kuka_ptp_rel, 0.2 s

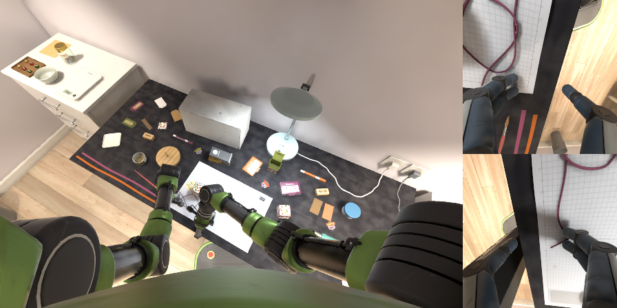R joints -49 8 59 46 -83 64, 249 120 23, -11 6 -99, 88 -46 -12, 72, tips 0 -45 145, 12 43 147, -12 44 147. L joints 5 0 69 -21 -111 -27, 330 288 22, -11 5 -99, -92 38 12, 70, tips 0 45 145, 12 -42 147, -12 -42 147. Torso joints 778. Base. Head 0 62. Camera 94 0 1015, 47 0 -88, 0 -100 0

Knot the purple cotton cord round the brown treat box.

R: PTP_REL {A1 -0.74, A2 -0.64, A3 1.50, A4 0.17, A5 -0.07, A6 1.10}
R: GRIP(75.9)
R: SET_middle({middle_x 0.0, middle_y 1.0, middle_z -0.2})
L: PTP_REL {A1 0.21, A2 -0.79, A3 1.48, A4 -0.24, A5 -0.55, A6 -0.46}
L: GRIP(76.8)
L: SET_index({index_x 0.0, index_y -1.0, index_z 0.4})
L: SET_middle({middle_x 0.0, middle_y -0.9, middle_z 0.4})
